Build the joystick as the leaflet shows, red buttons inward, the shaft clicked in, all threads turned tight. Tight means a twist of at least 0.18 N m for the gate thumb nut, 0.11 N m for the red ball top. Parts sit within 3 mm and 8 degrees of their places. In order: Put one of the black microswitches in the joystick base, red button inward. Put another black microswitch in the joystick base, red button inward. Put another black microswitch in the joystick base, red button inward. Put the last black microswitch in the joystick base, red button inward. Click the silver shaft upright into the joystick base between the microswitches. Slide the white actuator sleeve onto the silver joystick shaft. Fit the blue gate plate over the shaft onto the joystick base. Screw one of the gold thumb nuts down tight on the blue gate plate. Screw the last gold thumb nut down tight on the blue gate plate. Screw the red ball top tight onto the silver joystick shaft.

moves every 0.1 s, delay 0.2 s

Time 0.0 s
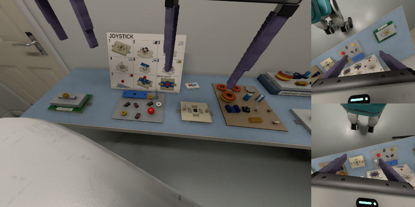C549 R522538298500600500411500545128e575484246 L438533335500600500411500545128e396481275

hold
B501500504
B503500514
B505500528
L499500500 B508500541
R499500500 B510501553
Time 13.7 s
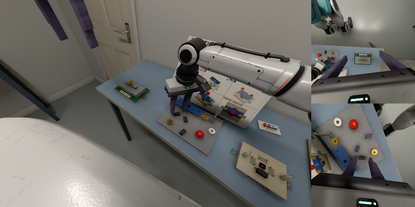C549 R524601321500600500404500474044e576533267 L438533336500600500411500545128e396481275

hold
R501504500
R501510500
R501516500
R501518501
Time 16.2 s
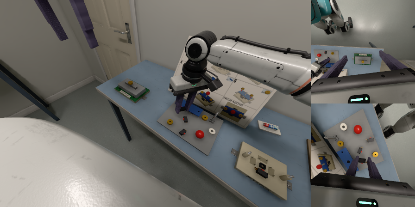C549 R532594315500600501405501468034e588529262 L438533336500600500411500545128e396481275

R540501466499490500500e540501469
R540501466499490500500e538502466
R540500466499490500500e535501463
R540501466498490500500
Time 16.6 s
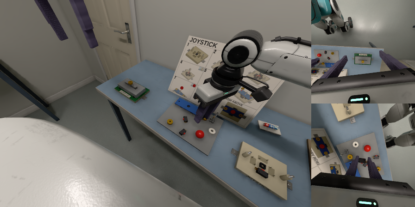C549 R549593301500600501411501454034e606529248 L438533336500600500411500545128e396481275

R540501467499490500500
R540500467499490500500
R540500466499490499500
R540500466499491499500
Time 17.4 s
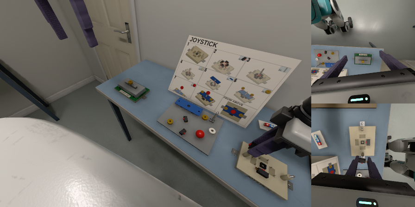C549 R584593272500600500429500430034e627532207 L438533336500600500411500545128e396481275

R524519480499494500500
R514524489499497500500
R506520495
R502513498
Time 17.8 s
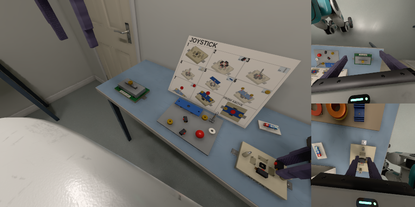C549 R597599262500600500437500422034e628536193 L438533336500600500411500545128e396481275

R500506500
hold
hold
hold
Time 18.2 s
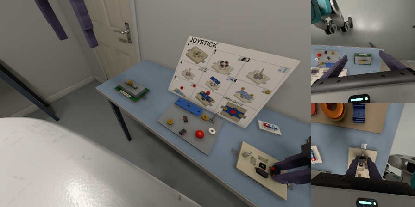C549 R598604261500600499437500422034e628537192 L438533336500600500411500545128e396481275

hold
R500502500
R500504500501499500500
R500506500
R500506500500500500500
R500505500
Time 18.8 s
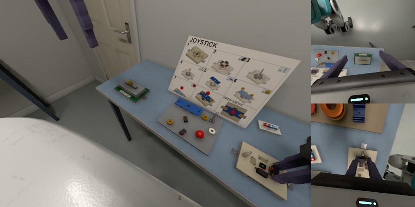C549 R598605261500600500438500421034e628537192 L438533336500600500411500545128e396481275

R500505500
hold
hold
hold
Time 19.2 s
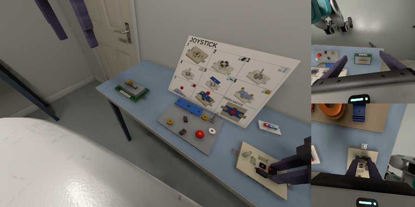C549 R598608261500600500438500422034e628538192 L438533336500600500411500545128e396481275

R500500500500500500510
R500500500500500500506
hold
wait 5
R500497500
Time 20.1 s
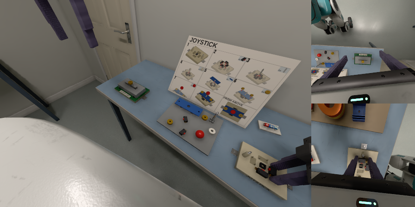C549 R598608261500600500438500422040e628538192 L438533336500600500411500545128e396481275

R500490501
R494482505500498500500
R485477513500495500500
R475480522500493500504e498489534
R466490530500490500500
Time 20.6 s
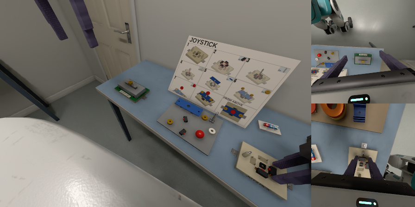C549 R596602262500600500440500420040e628536196 L438533336500600500411500545128e396481275

R462498533500489500500
R460501534500488500500
R461500534500488500500
R461500534500488501500
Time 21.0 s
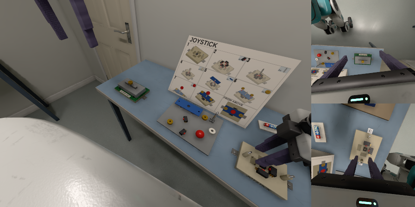C549 R581598275500600500452500412044e625534218 L438533336500600500411500545128e397481275

R461500533501488501500
R461500533501488500500e474498543
R461500534501488500500e471497541
R461501534501489500500e468497538
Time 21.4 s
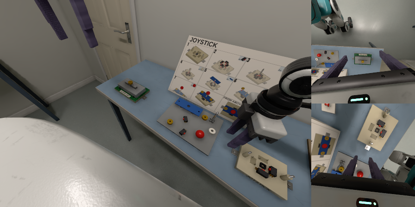C549 R564598290500600499470499405044e614534239 L438533336500600500411500545128e396481275

R462501533500489500500
R463499533500489501500
R466500530501490501500
R473504524501492500500
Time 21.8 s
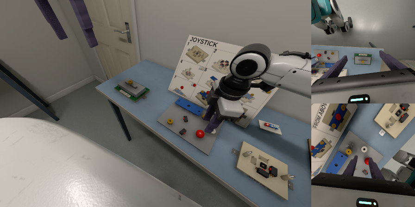C549 R547597304501600499487499401044e598532255 L438532336500600500411500545128e397481275

R481506517501494500500
R490507509
R496506503501499501500
R500503501
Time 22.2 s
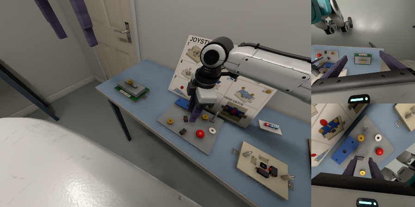C549 R536599314501600499498499400044e589534262 L438532336500600500411500545128e397481275

hold
hold
R500500500
hold
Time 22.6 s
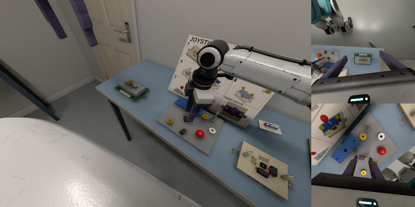C549 R535600314500600500498500400044e589535261 L438532336500600500411500545128e397481275

hold
R500505500
R500510500
R500515500500499499500
R500517500e498505501
R500515500e501504499
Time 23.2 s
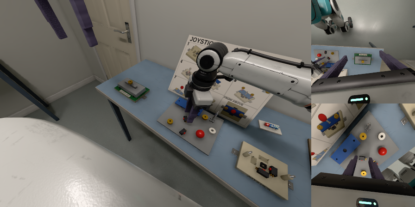C549 R536603314500600499498499400044e589537262 L438532336500600500411500545128e397481275

R500509500
R500504500
hold
R500500500500500500476
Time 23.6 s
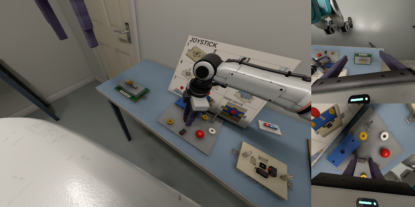C549 R535609314500600499499499400044e589538262 L438533336500600500411500545128e396481275

hold
hold
hold
hold
hold
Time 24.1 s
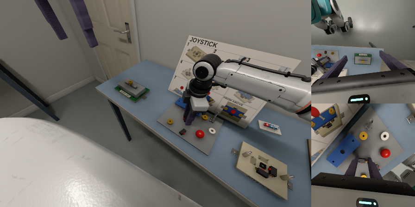C549 R535609314500600499499499400034e589539262 L438533336500600500411500545128e397481275

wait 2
R500493500
R501483500
R505470497500498500500
R512462492500495500500
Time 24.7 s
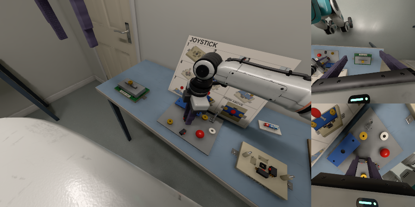C549 R536606314501600500499500400034e589537262 L438533336500600500411500545128e397481275

R524469483500490500500
R536481475500485500500e535490474
R542492471499482500500e539496468
R544498470499482500500e537500465
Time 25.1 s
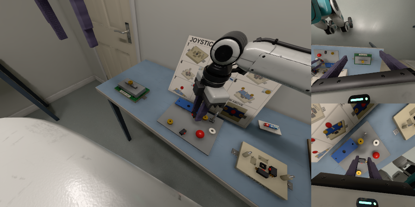C549 R546593307501600501513501401034e599531254 L438533336500600500411500545128e397481275

R544501470499482500500e534503463
R544500470499481500500e531504461
R544500470499481500500e527502460
R544501470499481500500
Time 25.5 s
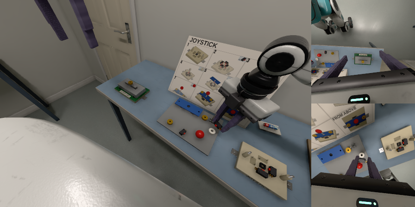C549 R565593294500600501541501409034e615532238 L438533336500600500411500545128e396481275

R544500470499481500500
R544500470500481499500
R542505471500482499500
R539511474499484500500
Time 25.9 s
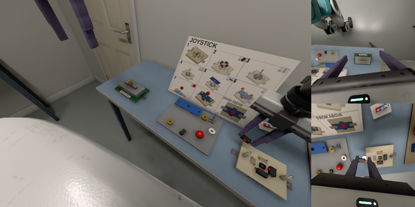C549 R584593281500600501565500424034e625534218 L438533336500600500411500545128e396481275

R528519481499488500500
R517524489500493499500
R507521495500497499500
R502514499500499500500
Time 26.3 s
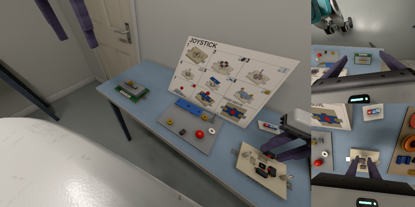C549 R597601273500600500578500437034e628538204 L438533336500600500411500545128e396481275

R500506500
R500502500
R500500500
hold
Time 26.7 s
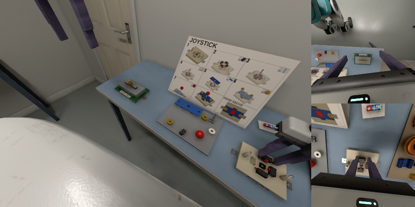C549 R598604272500600500578500438034e628539203 L438533336500600500411500545128e396481275

hold
R500502500
R501504501500499500500e500498501
R501506501
R500506500
R500505500
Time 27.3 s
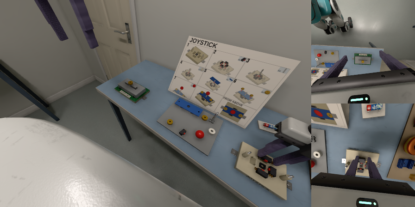C549 R598605272500600500579500438034e628539204 L438533336500600500411500545128e396481275

R500505500
hold
hold
hold
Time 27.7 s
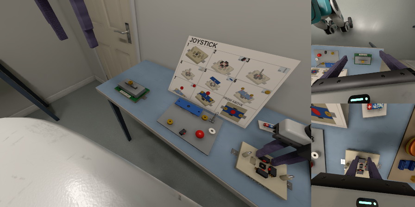C549 R598608272500600500579500438034e628539203 L438533336500600500411500545128e396481275

R500500500500500500510
R500500500500500500506
hold
hold
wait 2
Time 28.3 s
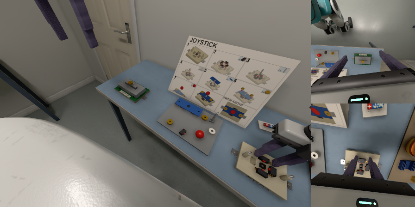C549 R598608272500600500579500438040e628539203 L438533336500600500411500545128e396481275

R500497500
R500490500
R495479502500504500500
R488469505500509500500
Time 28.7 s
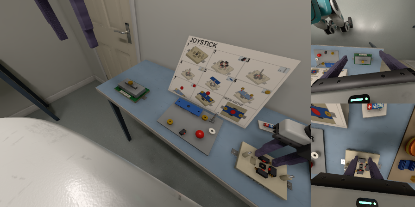C549 R598606272500600500579500438040e628539203 L438533336500600500411500545128e396481275

R476470510500517500504
R464480515500527500500e493488532
R456491518500533500500
R453497520500536500500
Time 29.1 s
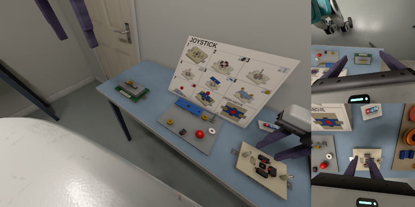C549 R588594276500600500560500420040e626534212 L438533336500600500411500545128e396481275

R453499520500537500500
R453500520500537501500
R452501519500536501500
R452501519500536500500e474494540
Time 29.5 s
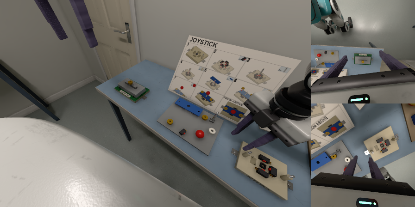C549 R567593285501600500510500401044e619532231 L438533336500600500411500545128e397481275

R452500520500536500500
R453499520501536500500
R454501519501536500500
R455503519501535501500
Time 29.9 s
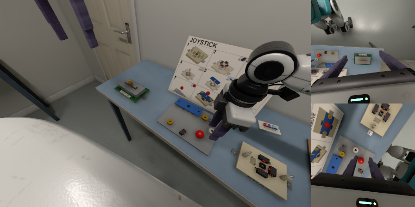C549 R546594293501600499457500409044e606530249 L438533336500600500411500545128e396481275

R461508516501530501500
R472515512500522500500e476503517
R483517507500513500500
R493514503501506501500
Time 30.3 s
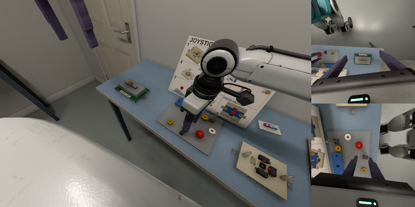C549 R530597300501600499423500436044e592531260 L438533336500600500411500545128e397481275

R499509501
hold
R500500500
hold
